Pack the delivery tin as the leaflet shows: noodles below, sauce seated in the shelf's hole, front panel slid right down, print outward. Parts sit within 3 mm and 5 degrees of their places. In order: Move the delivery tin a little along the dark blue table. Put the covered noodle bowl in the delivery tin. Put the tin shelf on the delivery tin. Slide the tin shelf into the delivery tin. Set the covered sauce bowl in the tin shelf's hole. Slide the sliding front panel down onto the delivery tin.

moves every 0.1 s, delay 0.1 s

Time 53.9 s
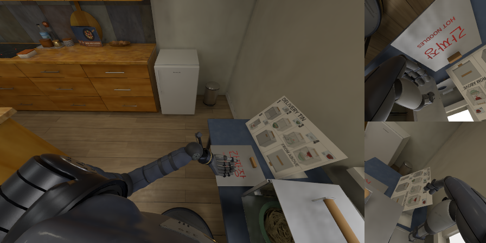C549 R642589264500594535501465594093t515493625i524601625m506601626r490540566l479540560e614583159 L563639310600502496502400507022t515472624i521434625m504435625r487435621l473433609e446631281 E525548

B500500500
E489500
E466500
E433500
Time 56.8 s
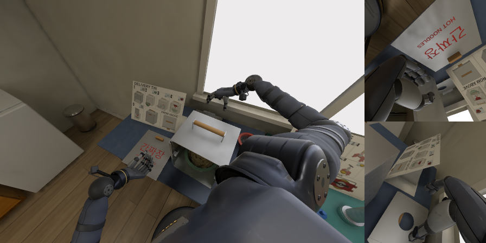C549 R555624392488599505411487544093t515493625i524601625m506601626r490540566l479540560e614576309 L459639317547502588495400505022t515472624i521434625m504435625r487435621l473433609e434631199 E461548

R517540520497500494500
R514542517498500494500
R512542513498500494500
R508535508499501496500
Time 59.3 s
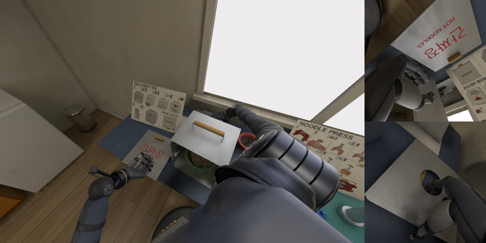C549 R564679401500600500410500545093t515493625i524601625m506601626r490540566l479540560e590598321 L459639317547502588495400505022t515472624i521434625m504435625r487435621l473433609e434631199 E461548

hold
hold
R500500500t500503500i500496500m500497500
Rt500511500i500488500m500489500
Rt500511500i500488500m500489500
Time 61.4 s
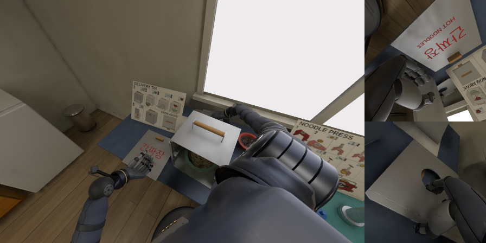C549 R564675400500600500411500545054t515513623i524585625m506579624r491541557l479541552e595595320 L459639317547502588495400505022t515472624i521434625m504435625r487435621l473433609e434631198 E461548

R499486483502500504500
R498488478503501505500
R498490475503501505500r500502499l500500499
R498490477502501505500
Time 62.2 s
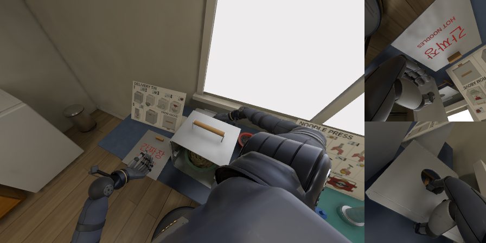C549 R562667388492600505412490546054t515513623i524585625m506579624r490543556l478542551e608588309 L459639317547502588495400505022t515472624i521434625m504435625r487435621l473433609e434631199 E461548

hold
hold
hold
hold
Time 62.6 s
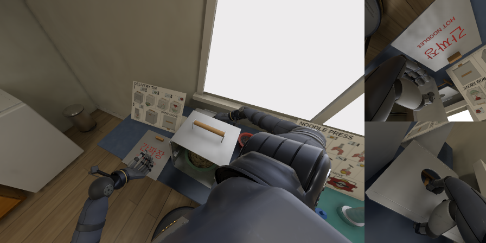C549 R562667388491600505412490546054t515513623i524585625m506579624r490543556l478542551e608588308 L459639317547502588495400505022t515472624i521434625m504435625r487435621l473433609e434631199 E461548

R500492500
R500484499t504529495i498479498
R501474499
R501468499e511477500
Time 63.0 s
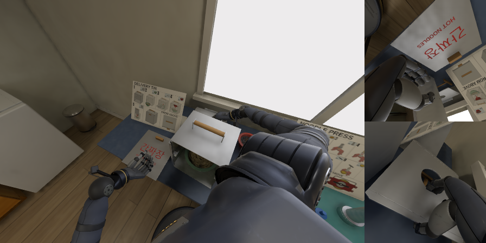C549 R563663387491600504412490546054t516513623i524585625m506579624r490543556l478542551e611584308 L459639317547502588495400505022t515472624i521434625m504435625r487435621l473433609e434631199 E461548

R501465499e511475499
R500465499499500501500
R500466499
R501465499e506494493
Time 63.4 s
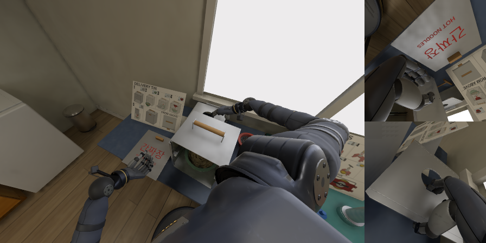C549 R563648387491600504412490546054t516513623i523585625m506579624r490543556l478542551e615575307 L459639317547502588495400505022t515472624i521434625m504435625r487435621l473433609e434631199 E461548

R501463498e504503491
R500460498e502509490
R500456499e501506494
R499453499499500500500e500505496
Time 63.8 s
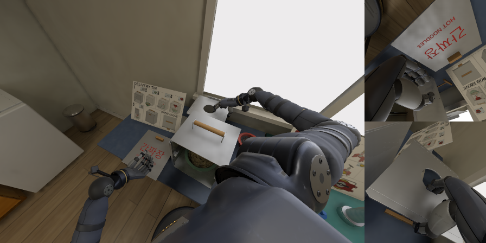C549 R563631387491600504412490546054t516513623i523585625m506579624r490543556l478542551e617576302 L459639317547502588495400505022t515472624i521434625m504435625r487435621l473433609e434631199 E461548

R497452496e500503498
R494453493500501501500e501498499
R488458485500502501500t501528495e502499495
R482463477500503500500e500509492
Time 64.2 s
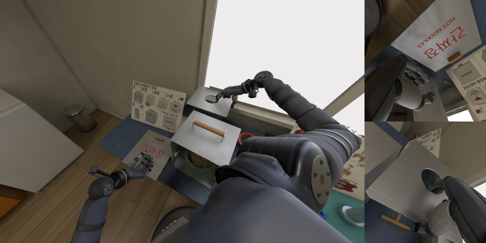C549 R562611384491600503412490547054t516513623i523585625m506579624r490543556l478542551e617577301 L459639317547502588495400505022t515472624i521434625m504435625r487435621l473433609e434631199 E461548

R478466473500504500500e499512492
R477468472500504501500e500506494
R481475476500503501500
R486483483500502500500
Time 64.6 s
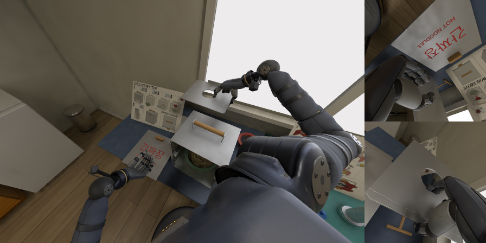C549 R553597373491600504415490552054t515513623i523585625m506579624r490543556l478542551e618580298 L459639317547502588495400505022t515472624i521434625m504435625r487435621l473433609e434631199 E461548

R492490491
hold
R500499500500500501500
hold
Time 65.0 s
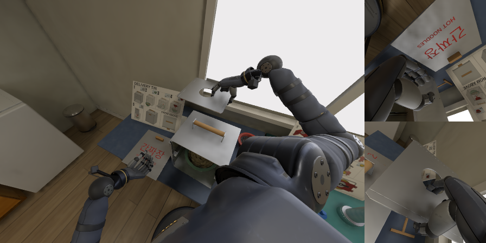C549 R550593369492600504416491553054t515513623i523585625m506579624r490543556l478542551e618580298 L459639317547502588495400505022t515472624i521434625m504435625r487435621l473433609e434631199 E461548

B500500501
B501500507
B502500519
B503500533
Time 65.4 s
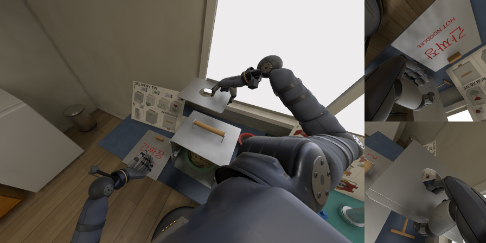C549 R550593369491600504416490553054t515513623i523585625m506579624r490543556l478542551e616580299 L459639317547502588495400505022t515472624i521434625m504435625r487435621l473433609e433631198 E461548

R497499501 B504500545
L498500499 B504500556
B505500564
R499499499 B506500570
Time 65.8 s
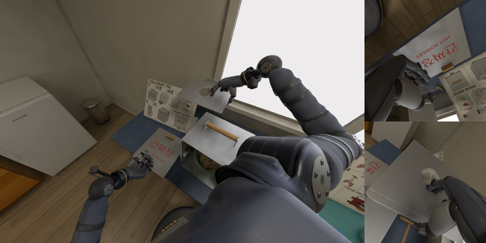C549 R550594369491600504416490553054t515513623i523585625m506579624r490543556l478542551e615580301 L459639317547502588495400505022t515472624i521434625m504435625r487435621l473433609e434631197 E461548

L499500499 B507500573
B507500575
B506500573
B506500569
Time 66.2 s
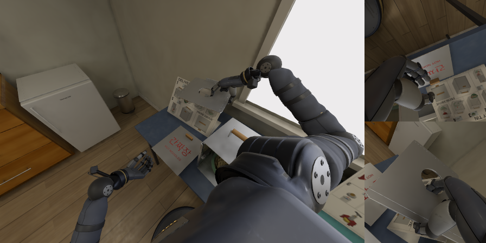C549 R550594369491600504416491553054t515513623i523585625m506579624r490543556l478542551e615580301 L458639317547502588495400505022t515472624i521434625m504435625r487435621l473433609e434631196 E461548

B506500562
B505500554
B504500543
R501499499 L501500500 B503500530
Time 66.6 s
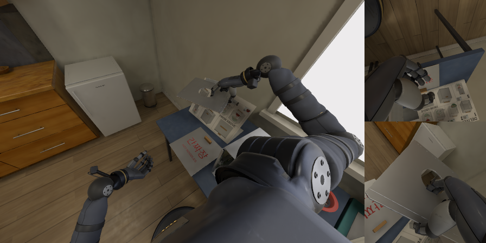C549 R550594369491600504416491553054t515513623i523585625m506579624r490543556l478542551e617580300 L458639317547502588494400505022t515472624i521434625m504435625r487435621l473433609e434631197 E461548

R502499499 B501500516
R503499499 L502499500
hold
R501499499
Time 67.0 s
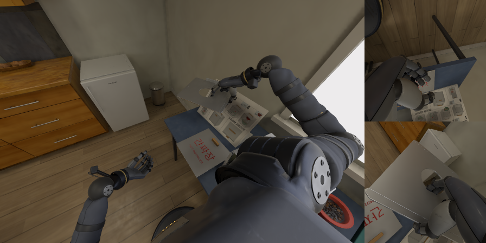C549 R550594369491600504416491553054t515513623i523585625m506579624r490543556l478542551e618580298 L459639317547502588494400505022t515472624i521434625m504435625r487435621l473433609e434631199 E461548

hold
hold
hold
Rt503528496m500490499
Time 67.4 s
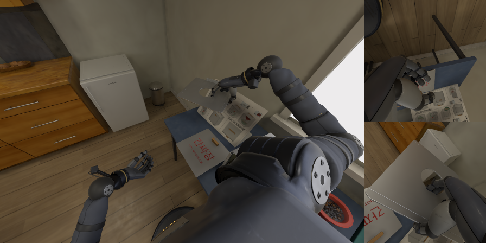C549 R550594369491600504416491553054t515513623i523585625m506579624r490543556l478542551e618580298 L459639317547502588495400505022t515472624i521434625m504435625r487435621l473433609e434631199 E461548

hold
hold
hold
B501500500
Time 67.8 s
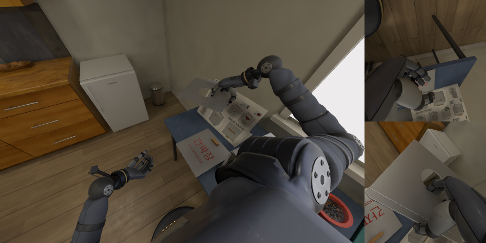C549 R550594369491600504416490553054t515513623i523585625m506579625r490543556l478542551e617580298 L459639317547502588495400505022t515472624i521434625m504435625r487435621l473433609e434631199 E461548

B505500501
B511500502
B518500503
B524500504
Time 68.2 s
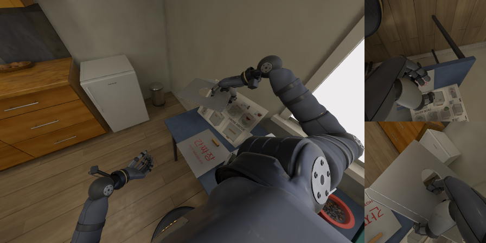C549 R550593370491600504416490553054t515513623i523585625m506579625r490543556l478542551e616580300 L458639317547502588495400505022t515472624i521434625m504435625r487435621l473433609e432631200 E461548

B529500506
B535500507
B541500507
B546500507
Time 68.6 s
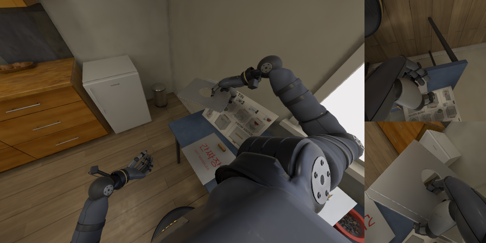C549 R550593369491600504416490553054t515513623i523585625m506579625r490543556l478542551e615580300 L459639317547502588495400505022t515472624i521434625m504435625r487435621l473433609e432631201 E461548

B550501508
B554501509
B559501507
B563501507
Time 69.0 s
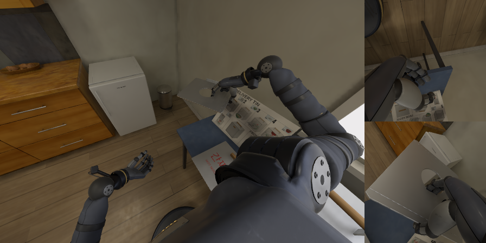C549 R550594369491600504416490553054t515513623i523585625m506579625r490543556l478542551e615580301 L459639317547502588495400505022t515472624i521434625m504435625r487435621l473433609e431631201 E461548

B565501508
B567501508
B570500508
B572500508
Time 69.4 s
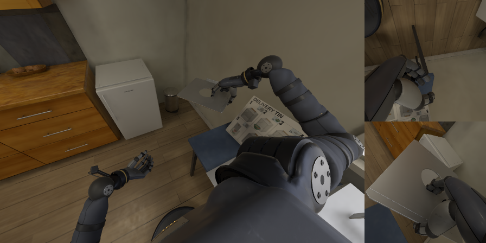C549 R550594369491600504416490553054t515513623i523585625m506579625r490543556l478542551e615580301 L459639317547502588495400505022t515472624i521434625m504435625r487435621l473433609e431631202 E461548

B572501510
B572501512
B573501509
B572501509
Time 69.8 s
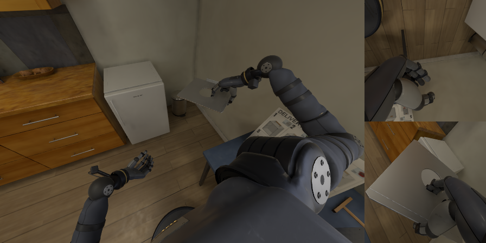C549 R550594369491600504416491553054t515513623i523585625m506579625r490543556l478542551e615580301 L459639317547502588495400505022t515472624i521434625m504435625r487435621l473433609e431631201 E461548

B571501509
B569501508
B567500508
B564500508
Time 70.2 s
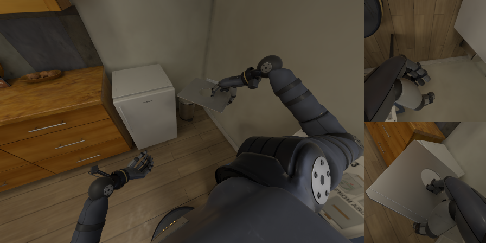C549 R550594369491600504416491553054t515513623i523585625m506579625r490543556l478542551e615580300 L459639317547502588494400505022t515472624i521434625m504435625r487435621l473433609e432631201 E461548

B561501509
B557501509
B552500506
B548500505
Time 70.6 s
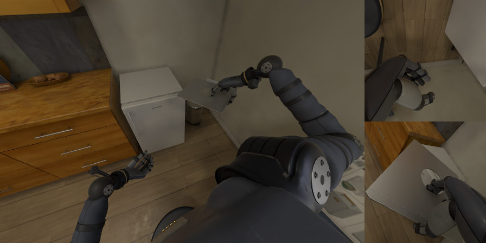C549 R550594369491600504416491553054t515513623i523585625m506579625r490543556l478542551e616580300 L459639317547502588494400505022t515472624i521434625m504435625r487435621l473433609e432631200 E461548

B544500506
B538500506
Rt504529496m500490498 B533500505
B527500504
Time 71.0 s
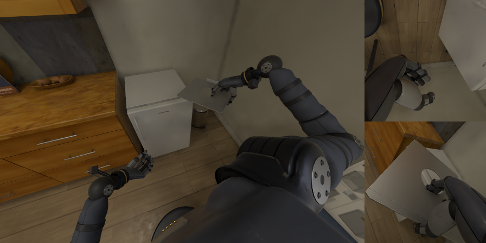C549 R550594369491600504416491553054t515513623i523585625m506579625r490543556l478542551e617580299 L459639317547502588494400505022t515472624i521434625m504435625r487435621l473433609e433631199 E461548

B521500503
B515500502
B509500501
hold
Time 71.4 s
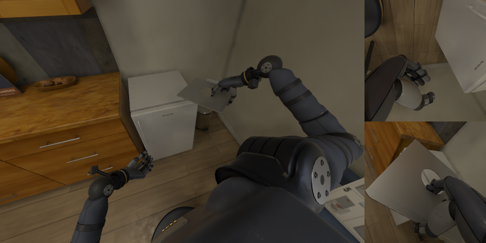C549 R550594369491600504416491553055t516512624i523585625m506579625r490543556l478542551e618580298 L459639317547502588494400505022t515472624i521434625m504435625r487435621l473433609e434631198 E461548

B500500497
B499500492
B500500486
B500500480
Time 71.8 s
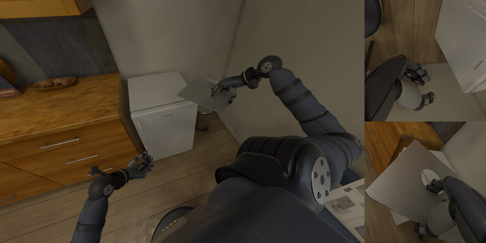C549 R550593369491600504416491553055t516512624i524585625m506579625r490543556l478542551e618580297 L459639317547502588495400505022t515472624i521434625m504435625r487435621l473433609e434631199 E461548

B500500475
R501499499t501529495 B500500471
B500500466
L501499500 B500500461
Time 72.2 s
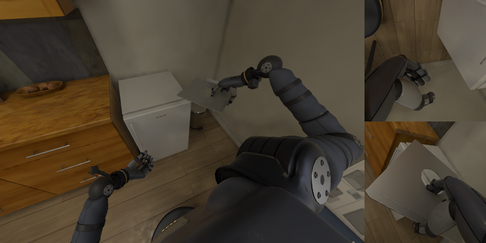C549 R550594369491600504416491553054t516513623i524585625m506579625r490543556l478542551e619580296 L459639317547502588495400505022t515472624i521434625m504435625r487435621l473433609e433631200 E461548

B500500457
B499500453
B499500448
R501499499 B500500444
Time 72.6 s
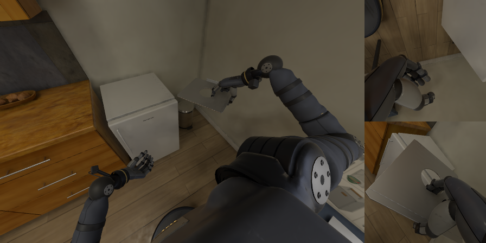C549 R550594369491600504416491553054t515513623i524585625m506579625r490543556l478542551e619580295 L459639317547502588495400505022t515472624i521434625m504435625r487435621l473433609e434631200 E461548

B500500440
B500500437
B500500433
B500500430
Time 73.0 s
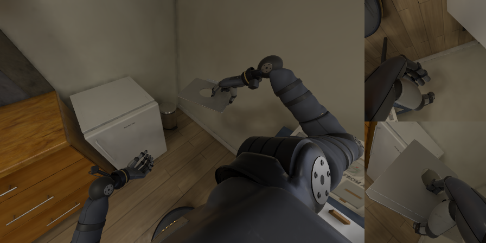C549 R551594369491600504416491553054t515513623i524585625m506579625r490543556l478542551e620580295 L459639317547502588495400505022t515472624i521434625m504435625r487435621l473433609e433631201 E461548

R501499499 L501500499 B500500427
B500500425
B500500422
B499500420
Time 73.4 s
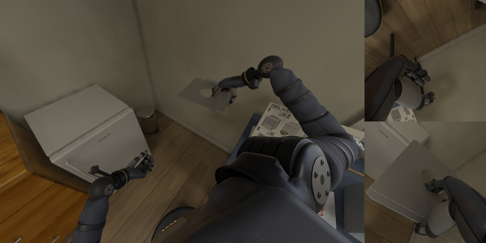C549 R551594369491600504416491553054t515513623i524585625m506579625r490543556l478542551e620580294 L459639317547502588495400505022t515472624i521434625m504435625r487435621l473433609e433631201 E461548

B499500418
B500500417
B500500416
B500500415
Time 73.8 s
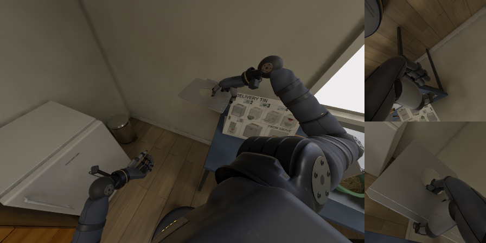C549 R551594369491600504416490553054t515513623i524585625m506579625r490543556l478542551e620580294 L459639317547502588495400505022t515472624i521434625m504435625r487435621l473433609e433631201 E461548

L500500500 B500500414
B500500414
B500500414
Rt503528496 B500500414
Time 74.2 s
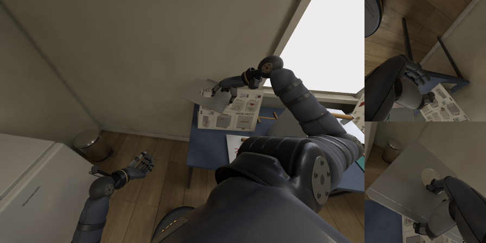C549 R551594369491600504416490553054t515513623i524585625m506579625r490543556l478542551e620580294 L459639317547502588495400505022t515472624i521434625m504435625r487435621l473433609e433631201 E461548

B499500415
B499500417
B500500418
B500500419
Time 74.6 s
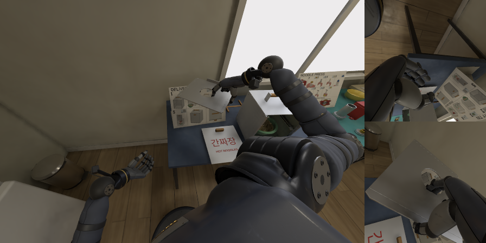C549 R551594369491600504416490553054t516513623i524585625m506579625r490543556l478542551e620580294 L459639318547502588495400505022t515472624i521434625m504435625r487435621l473433609e433631201 E461548

B500500421
B500500424
B500500427
B500500430
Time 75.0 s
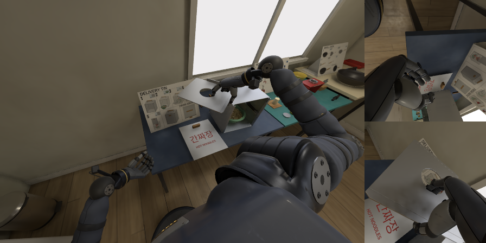C549 R551594369491600504416490553054t516513623i524585625m506579625r490543556l478542551e620580294 L459639317547502588495400505022t515472624i521434625m504435625r487435621l473433609e433631201 E461548

B500500433
L499500499 B499500436
B499500439
B500500443
